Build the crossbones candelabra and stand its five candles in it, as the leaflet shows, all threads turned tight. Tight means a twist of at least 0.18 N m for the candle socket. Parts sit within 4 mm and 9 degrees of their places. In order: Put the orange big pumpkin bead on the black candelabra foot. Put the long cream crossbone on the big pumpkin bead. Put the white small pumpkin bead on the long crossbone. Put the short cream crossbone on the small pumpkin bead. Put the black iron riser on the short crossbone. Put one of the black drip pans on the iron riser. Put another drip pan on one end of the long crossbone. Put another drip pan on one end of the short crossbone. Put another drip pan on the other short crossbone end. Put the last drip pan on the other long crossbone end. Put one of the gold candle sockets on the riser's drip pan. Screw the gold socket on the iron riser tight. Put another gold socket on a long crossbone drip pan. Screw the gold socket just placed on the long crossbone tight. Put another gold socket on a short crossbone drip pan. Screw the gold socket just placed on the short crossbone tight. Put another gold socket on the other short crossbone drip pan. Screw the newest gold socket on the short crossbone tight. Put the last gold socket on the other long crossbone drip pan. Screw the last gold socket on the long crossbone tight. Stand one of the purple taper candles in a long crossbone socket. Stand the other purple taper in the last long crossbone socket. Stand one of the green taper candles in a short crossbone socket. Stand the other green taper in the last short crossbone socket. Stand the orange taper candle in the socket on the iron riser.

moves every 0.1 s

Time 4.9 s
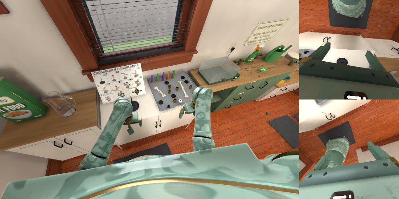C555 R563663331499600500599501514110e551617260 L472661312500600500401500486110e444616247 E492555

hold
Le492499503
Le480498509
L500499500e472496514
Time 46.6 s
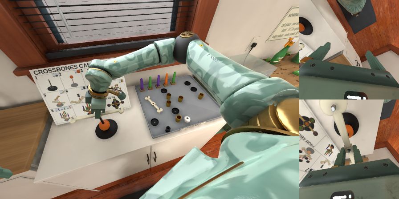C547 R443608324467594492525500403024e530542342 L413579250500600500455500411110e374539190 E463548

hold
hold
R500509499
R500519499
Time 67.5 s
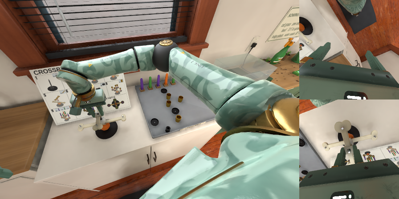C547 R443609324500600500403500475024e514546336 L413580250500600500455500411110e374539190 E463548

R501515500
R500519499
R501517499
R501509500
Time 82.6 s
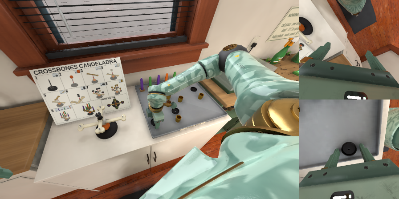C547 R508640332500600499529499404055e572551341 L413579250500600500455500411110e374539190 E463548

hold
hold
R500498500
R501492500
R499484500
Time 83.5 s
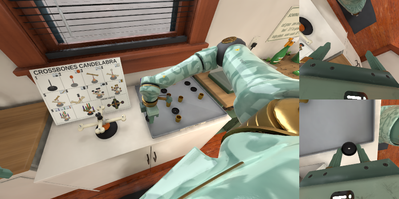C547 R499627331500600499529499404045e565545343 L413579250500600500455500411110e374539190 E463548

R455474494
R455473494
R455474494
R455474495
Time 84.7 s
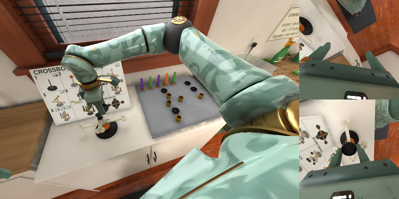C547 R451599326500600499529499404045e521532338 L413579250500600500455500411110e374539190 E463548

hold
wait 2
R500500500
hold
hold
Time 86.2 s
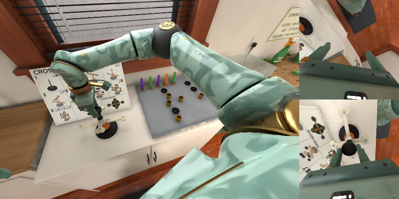C547 R443602324500600500529500404045e513535335 L413579250500600500455500411110e374539190 E463548

R500509500
R500507499
R501504499
hold
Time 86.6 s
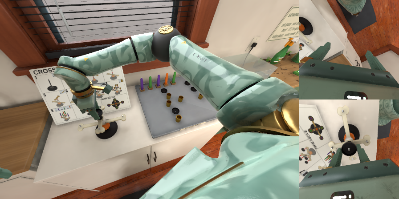C547 R443606324499600500529500404045e513537335 L413579250500600500455500411110e374539190 E463548

hold
hold
R500500500500500500517
hold
hold
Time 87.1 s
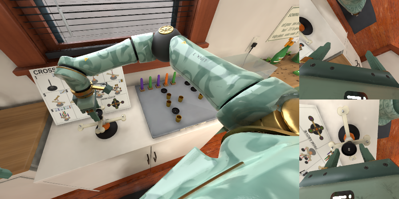C547 R443606324499600500529500404062e513537335 L413579250500600500455500411110e374539190 E463548

hold
R501496500
R502488500
R508487502500502500500
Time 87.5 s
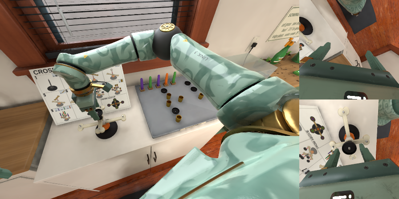C547 R443603324499600500529500404062e514535335 L413579250500600500455500411110e374539190 E463548

R518494504500506500500
R531503508500510500500
R542509512500513500500
R549513514500514500500
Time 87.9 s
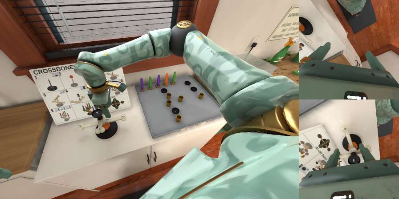C547 R456604328499600501515501401062e526535340 L413579250500600500455500411110e374539190 E463548

R551514514499515499500
R552514514499516499500
R552515514500516499500
R552515514500516499500
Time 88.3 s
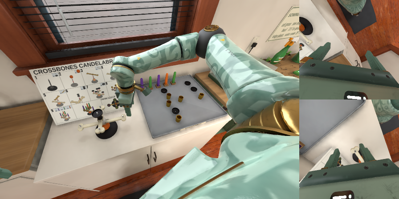C547 R481611334499600500488500401062e548538344 L413579250500600500455500411110e374539190 E463548

R552514514500516499500
R551514515500515500500
R551514515500515500500
R552514514500516499500
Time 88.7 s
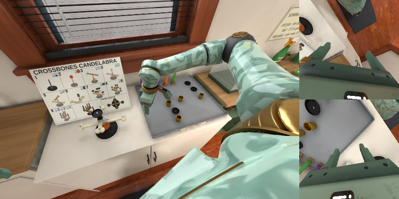C547 R504618341499600500465500406062e571542342 L413579250500600500455500411110e374539190 E463548

R551514514500516499500
R551515514500515499500
R552514515500515499500
R550513514500515500500
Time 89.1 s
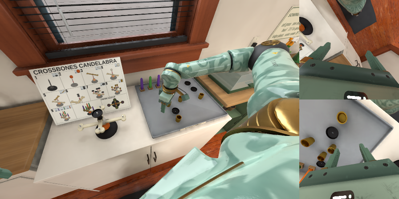C547 R527624347500600500444500417062e591545333 L413579250500600500455500411110e374539190 E463548

R546513513500514500500
R536510510500511499500
R522505506500507499500
R511502504501504500500
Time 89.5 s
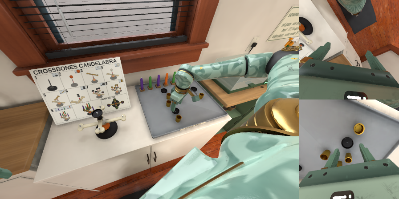C547 R540628350500600500432500426062e602546325 L413579250500600500455500411110e374539190 E463548

R506501502
R504501500500501500500
hold
R500500500
hold
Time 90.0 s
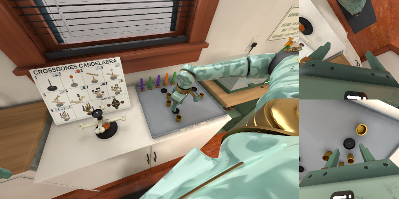C547 R541629351499600500431500427062e603546324 L413579250500600500455500411110e374539190 E463548

hold
hold
R499505500
R499512500
R499517500500500499500
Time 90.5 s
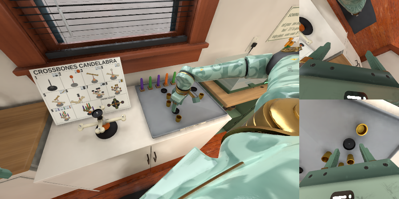C547 R541631351500600500431500427062e602547325 L413579250500600500455500411110e374539190 E463548

R499519500e490501508
R499516500500500500500
R499510500
R501507500
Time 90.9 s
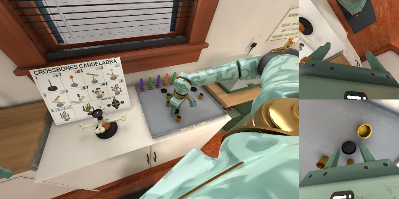C547 R540639351501600500431500427062e598548328 L413580250500600500455500411110e374539191 E463548

R500504500
hold
hold
hold
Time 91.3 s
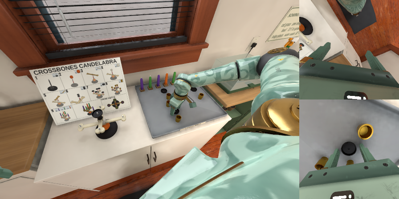C547 R540640351500600500431500427062e598548328 L413580250500600500455500411110e374539190 E463548

R500500500500500500477
hold
hold
hold
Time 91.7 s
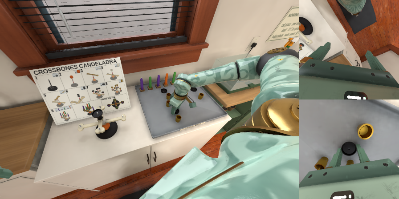C547 R540640351500600500432500427045e598548328 L413580250500600500455500411110e374539190 E463548

R501495500
R501487500
R495475498
R485464495
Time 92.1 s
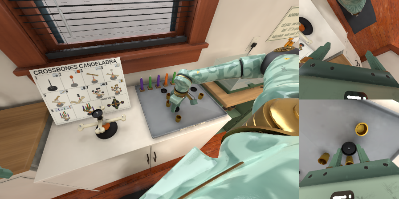C547 R539632351500600500431500427044e600547327 L413579250500600500455500411110e374539190 E463548

R474463490
R462470486
R454477484
R451479484e463492523
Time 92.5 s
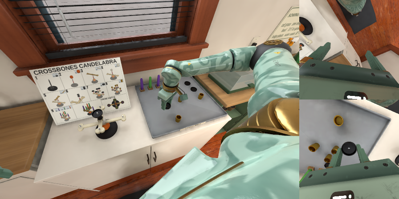C547 R524621346501600500431501427044e592545333 L413580250500600500455500411110e374539191 E463548

R452479483e461492521
R452479483e458492519
R452481483e456492516
R452481484e454492513
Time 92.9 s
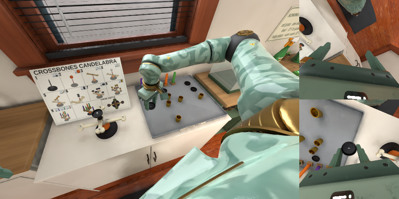C547 R500611338501600501431501427044e573541341 L413580250500600500455500411110e374540191 E463548

R451482483499500501500e452493510
R451483483
R451484483
R451485482
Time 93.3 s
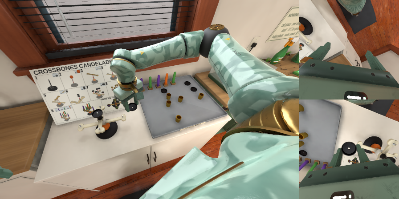C547 R481604332501600500431500427044e551538344 L413580250500600500455500411110e374539190 E463548

R450486482
R450488483
R450489483
R450490483
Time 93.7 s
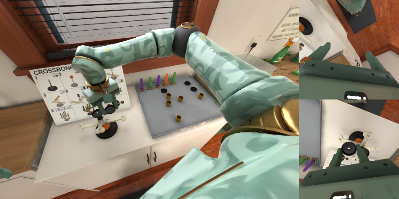C547 R456599324501600500431501427044e528536341 L413580250500600500455500411110e374539191 E463548

R450491483
R450493483
R451500484
R453511485
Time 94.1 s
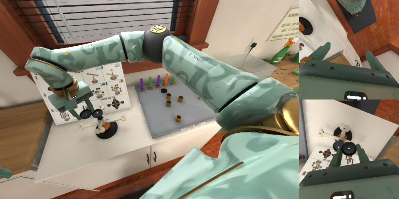C547 R434597316501600500431501427044e507535331 L413580250500600500455500411110e374539191 E463548

R461525487
R474538492
R486539496
R495528500
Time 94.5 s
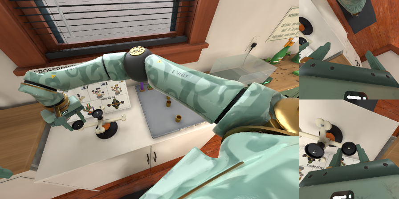C547 R424611313501600500431500427044e495545322 L413580250500600500455500411110e374539191 E463548

R500516501
R501508501
R501504501
hold
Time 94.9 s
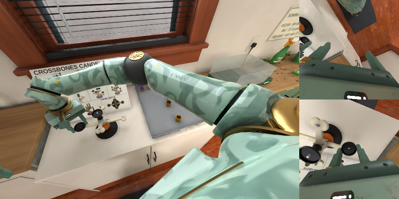C547 R423616313500600500431500427044e494548321 L413580250500600500455500411110e374539190 E463548

hold
hold
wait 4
R498500502
R494500506
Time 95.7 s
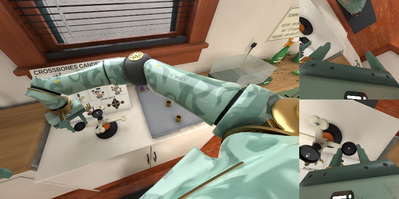C547 R423616314500600500431500427044e494548321 L413580250500600500455500411110e374539190 E463548

R491501509
R490502510
R492505507
R496507503
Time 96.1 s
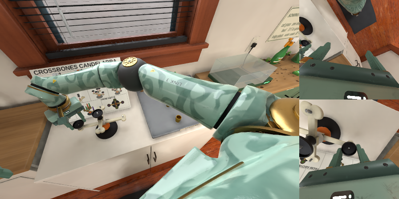C547 R419617318500600500431500427044e490549317 L413580250500600500455500411110e374539191 E463548

R499509502
R500510500
R501509499
R501506499
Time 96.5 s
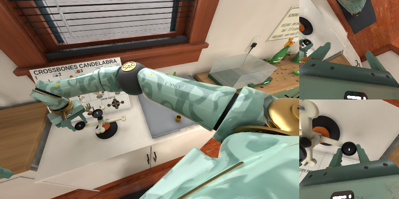C547 R419622318500600500431500427044e490552315 L413580250500600500455500411110e374539191 E463548

R500503500
R500501500
hold
hold
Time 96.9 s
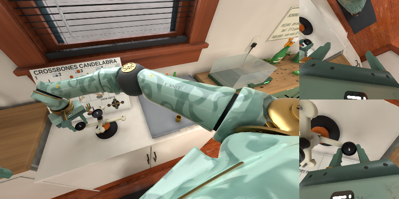C547 R419622318500600500432500427044e490553315 L413580250500600500455500411110e374539191 E463548

R501500500499500500518
hold
hold
hold
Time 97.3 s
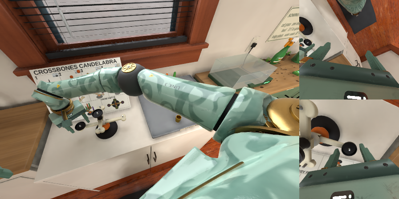C547 R419622318500600499432500427062e490553315 L413580250500600500455500411110e374539190 E463548

R500497499
R500490500
R501481502
R506468508500502500500
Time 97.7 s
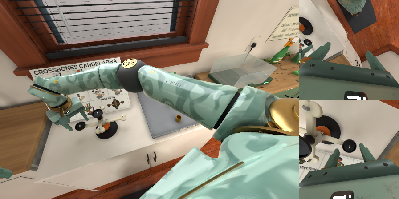C547 R419617319500600499431500427062e490550316 L413580250500600500455500411110e374539191 E463548

R512459515500504500500
R521464527500507500500
R528476537500509500500
R532485543500510500500
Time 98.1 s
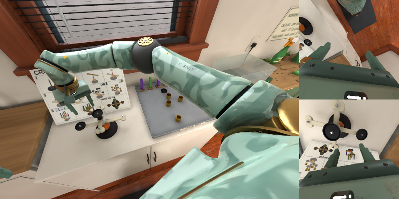C547 R429603332499600500423499436062e499541326 L413580250500600500455500411110e374539190 E463548

R534491543500510499500
R537496541500511499500
R540499539500511500500
R543503536500510500500
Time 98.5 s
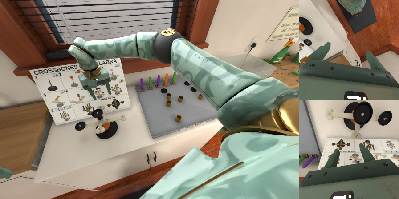C547 R446602350499600500414499449062e515539336 L413580250500600500455500411110e374539190 E463548

R544507533500510499500
R546510529500510499500
R547512527500510500500
R548514526500510500500
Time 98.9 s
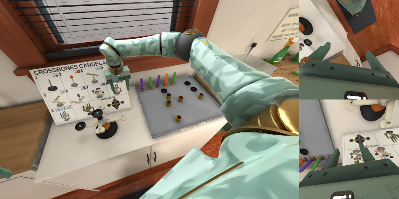C547 R466607362499600500407499463062e533540343 L413580250500600500455500411110e374539190 E463548

R547514526500510499500
R547514526500510499500
R547513526500509500500
R548514526500509500500
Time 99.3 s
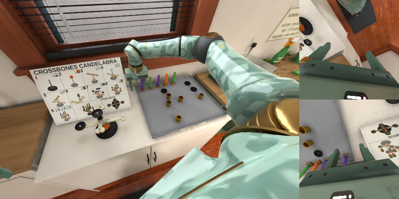C547 R487613374500600500403500477062e550543345 L413580250500600500455500411110e374539190 E463548

R548514525500510500500
R547514526500510499500
R547514526500509499500
R547514526501509500500
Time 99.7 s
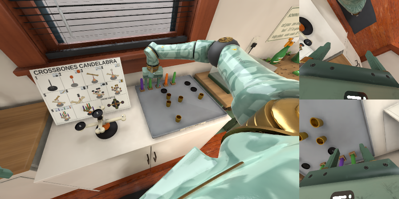C547 R506619383500600499401500490062e563546344 L413580250500600500455500411110e374539190 E463548

R547513525501510500500
R544513524500509500500
R538513521500508499500
R525513513500505499500
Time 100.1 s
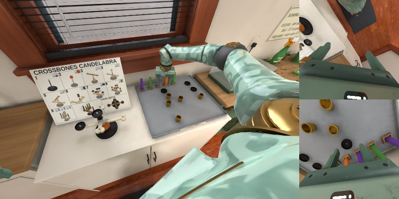C547 R526626394500600499400500504062e570550342 L413580250500600500455500411110e374539190 E463548

R511512505500502500500
R503508502
R501505500
hold
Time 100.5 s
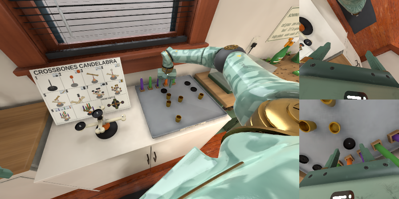C547 R528629395500600499400500505062e570552341 L413580250500600500455500411110e374539190 E463548

hold
R500499500
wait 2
R500505500501501500500
R500511500
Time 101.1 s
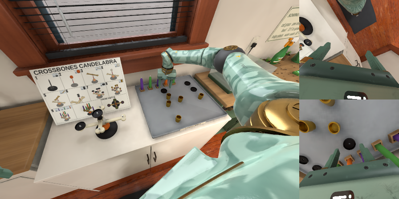C547 R528631395500600500400500506062e570552342 L413580250500600500455500411110e374539191 E463548

R500516500
R499518500
R499515500
R500510500
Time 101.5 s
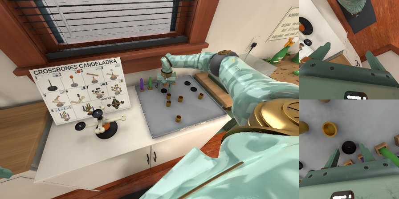C547 R527638396500600500400500506062e568556341 L413580250500600500455500411110e374539190 E463548

R501506500
R501504500
hold
hold
hold
